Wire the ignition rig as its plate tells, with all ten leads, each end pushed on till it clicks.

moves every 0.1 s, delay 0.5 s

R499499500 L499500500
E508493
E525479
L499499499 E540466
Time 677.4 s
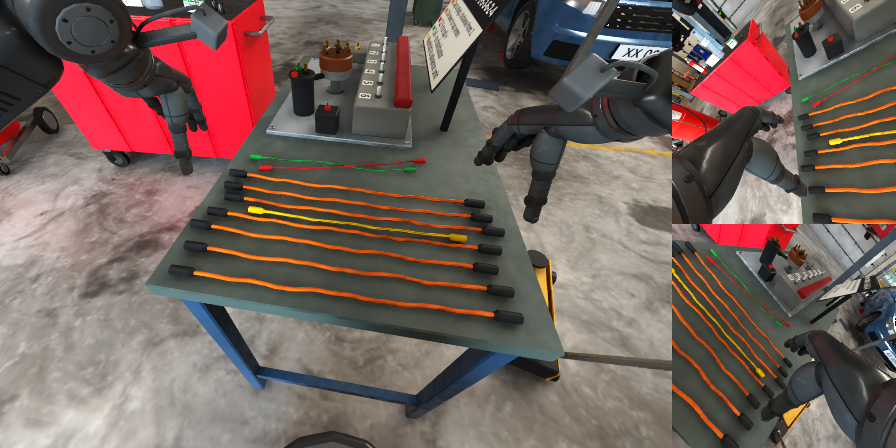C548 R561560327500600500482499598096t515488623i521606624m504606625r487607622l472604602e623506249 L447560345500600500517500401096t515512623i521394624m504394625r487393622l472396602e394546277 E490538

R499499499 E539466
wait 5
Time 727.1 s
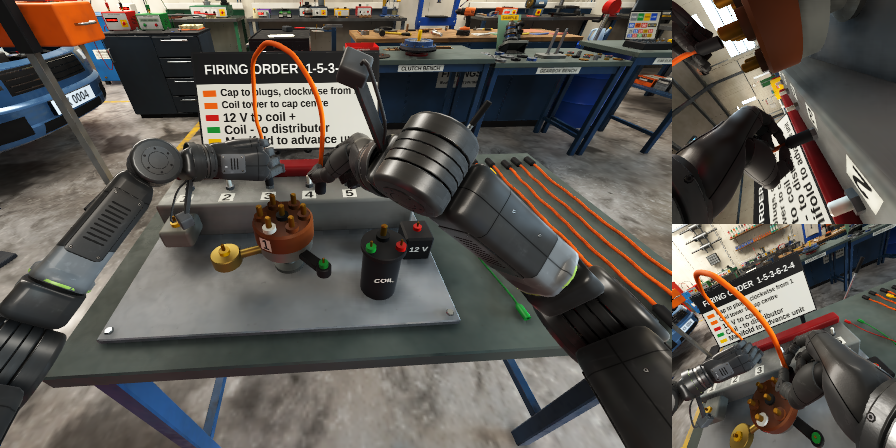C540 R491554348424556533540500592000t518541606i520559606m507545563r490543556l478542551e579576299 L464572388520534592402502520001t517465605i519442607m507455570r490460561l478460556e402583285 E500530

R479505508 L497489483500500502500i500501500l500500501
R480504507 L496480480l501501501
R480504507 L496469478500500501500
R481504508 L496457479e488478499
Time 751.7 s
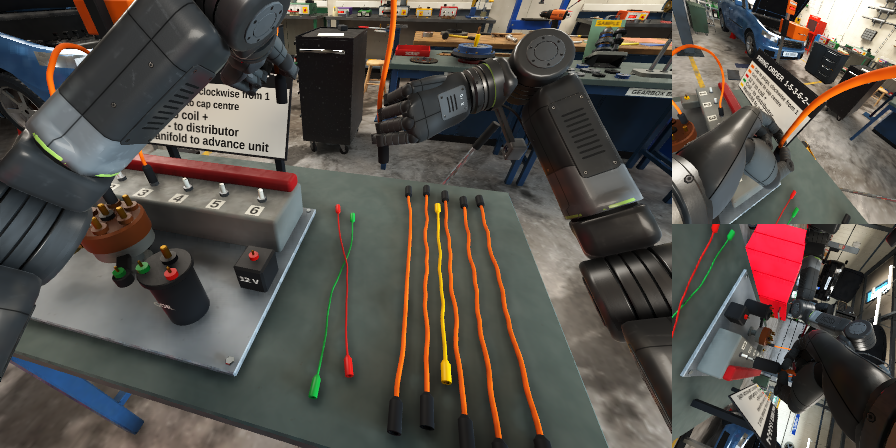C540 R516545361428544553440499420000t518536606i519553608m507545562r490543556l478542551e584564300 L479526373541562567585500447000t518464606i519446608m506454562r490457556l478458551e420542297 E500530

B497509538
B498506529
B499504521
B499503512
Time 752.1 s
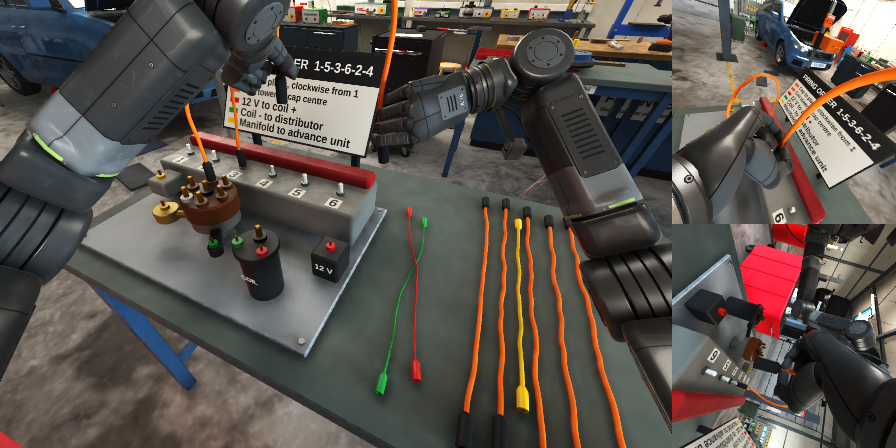C540 R516545361428544553440499420000t518536606i519553608m507545562r490543556l478542551e585564300 L479526373542562567585500447000t518464606i519446608m506454562r490457556l478458551e421542298 E500530

hold
hold
hold
hold
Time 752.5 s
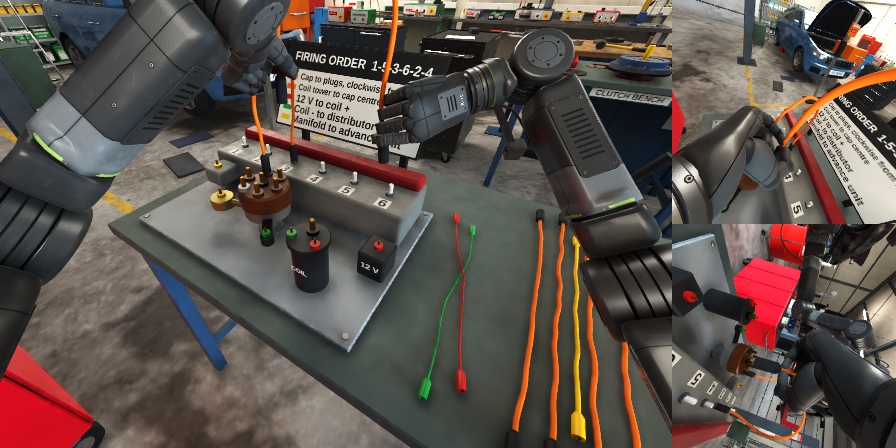C540 R516545361428544554440500420000t518536606i519553608m507545562r490543556l478542551e587564299 L479526373542562567585500447000t518464606i519446608m506454562r490457556l478458551e423543299 E500530

hold
hold
hold
R504502502 L497505498
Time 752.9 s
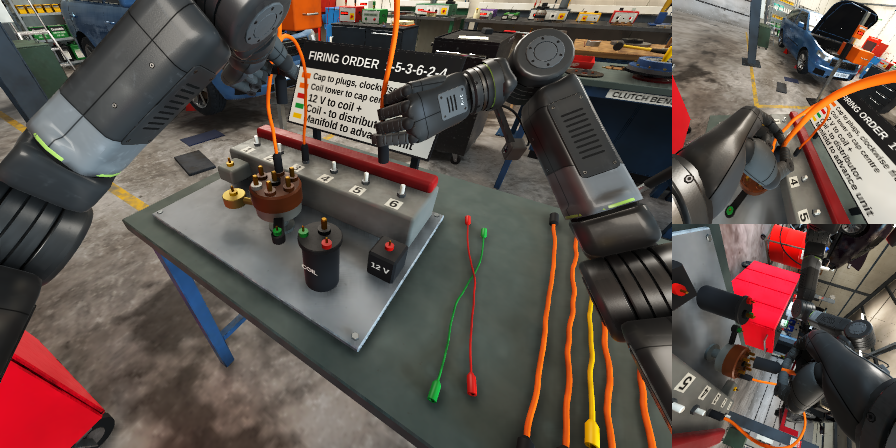C540 R516545361428543554440499420000t518536606i519553608m507545562r490543556l478542551e587564298 L479526373541562567585500447000t518464606i519446608m506454562r490457556l478458551e424543300 E500530

R510507507501500501500 L494513497502501499500
R519515515502499502500 L489527495503502498500
R527521521503499503500 L485537494504503497500
R531527525502499504500 L481545493504503497500e467538488
R529528525502499505500t501515492i503485490 L482545492504503497500e467536484
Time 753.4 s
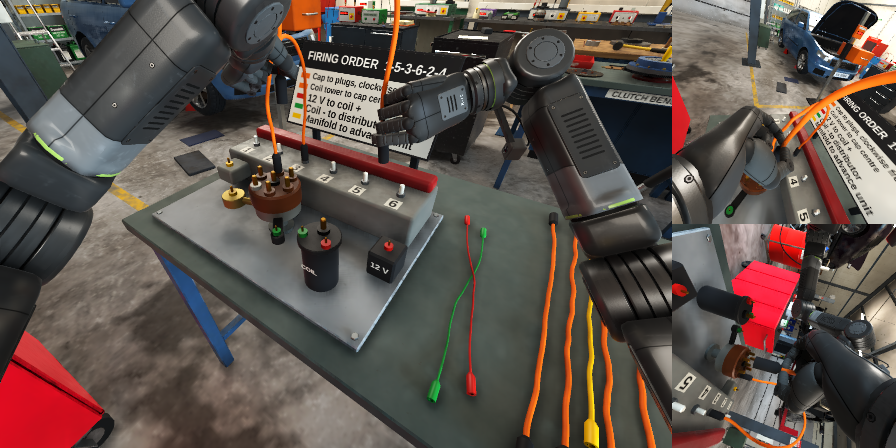C540 R516545361428543554440499420000t518536606i519553608m507545562r490543556l478542551e587564298 L479527373541562567585500447000t518464606i519446608m506454562r490457556l478458551e423543300 E500530

R521526521500499505500t502517490i504483488 L485537493504502497500e474529485
R512522515498499505500t502520488i504481486 L490525495503502498500
R503517508497500503500t503522485i505479483 L494513497t501485492i503514491
R498511503497500502500t502518489i504482487 Lt501487493i503513492
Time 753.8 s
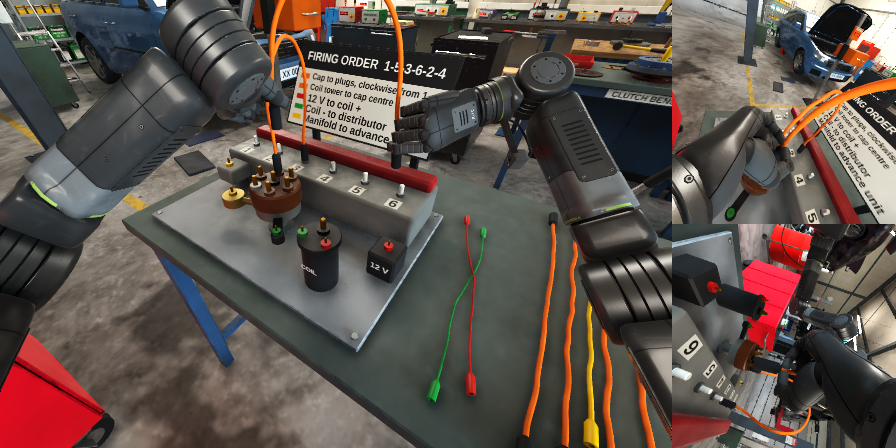C540 R526553370425539554442499419000t518536606i519553608m507545562r490543556l478542551e587566298 L474541371546557568583500444000t518464606i519446608m506454562r490457556l478458551e412556296 E500530

R497505500t501514492i503486490m500500499l500500499
Rt501513493i503487491
R500498498500501500500
Rm500500501l501500501
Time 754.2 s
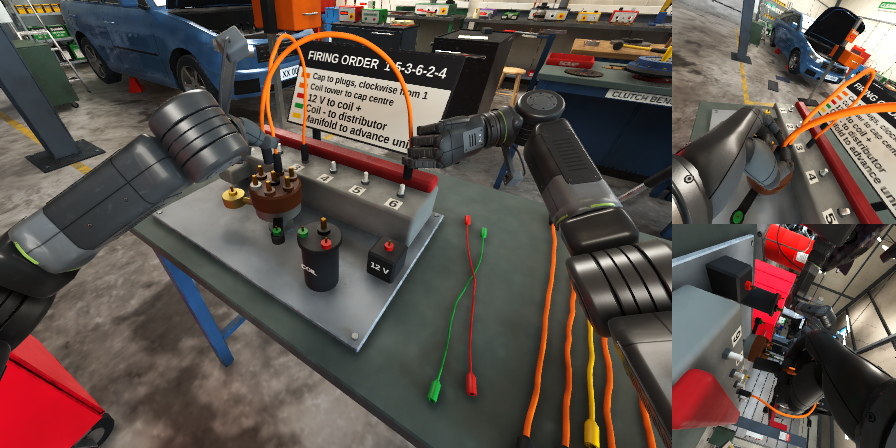C540 R532563377422535552443493418000t518536606i519553608m507545562r490543556l478542551e583564300 L469553370549553569582500442000t518464606i519446608m506454562r490457556l478458551e404565291 E500530

R500499498
hold
hold
hold
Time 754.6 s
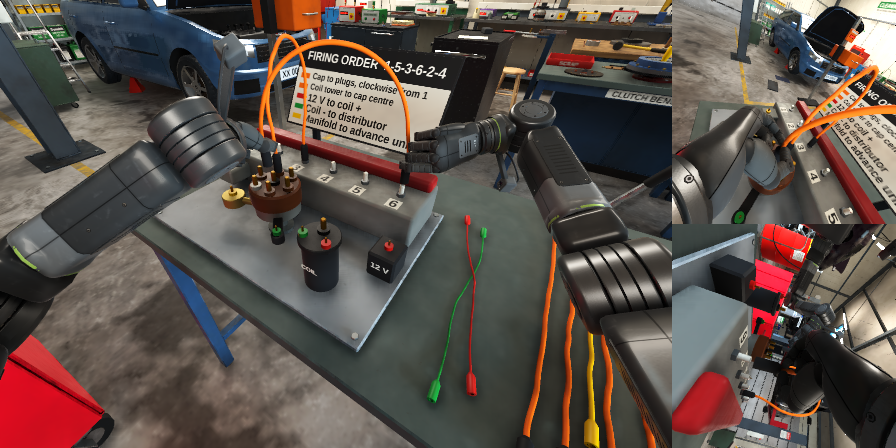C540 R531565377421535551443492418000t518536606i519553608m507545561r490543555l478542550e582564300 L469553370549553569582500442000t518464606i519446608m506454562r490457556l478458551e404565291 E500530

L501499498
hold
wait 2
R499500499499500501500
R499502499498500503500
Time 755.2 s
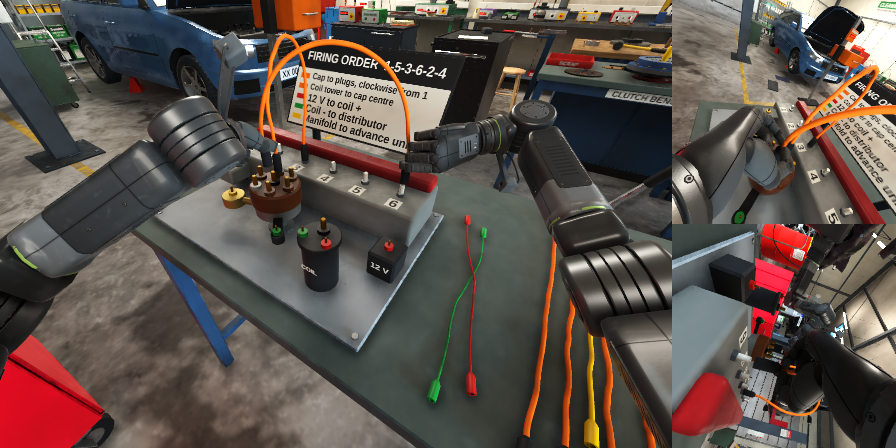C540 R532565377422535552443491419000t518536606i519553608m507545562r489544556l478542551e582565300 L469553370549553569582500442000t518464606i519446608m506454562r490457556l478458551e404565291 E500530

R499503498
R499503498
R499502498 L500498499
R500503498
R500502498
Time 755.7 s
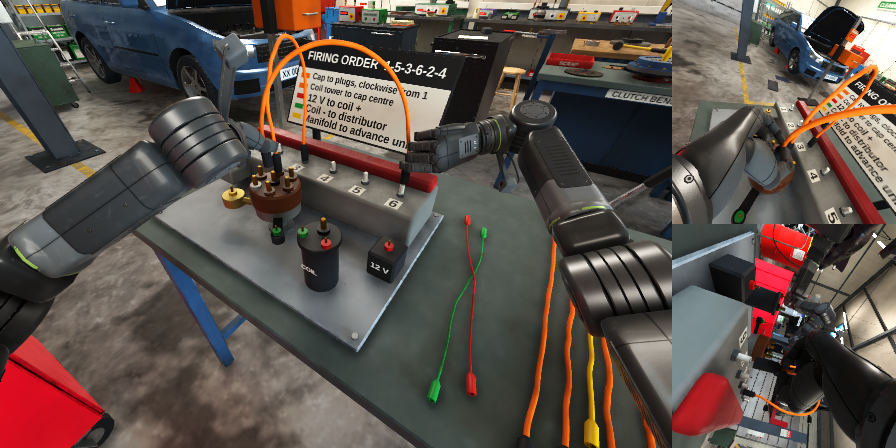C540 R531565378421535551443490419000t518536606i519553608m507545562r489544556l478542551e582565300 L470553369549553569582500442000t518464606i519446608m506454562r490457556l478458551e404565291 E500530

hold
hold
R500503499
R500509500
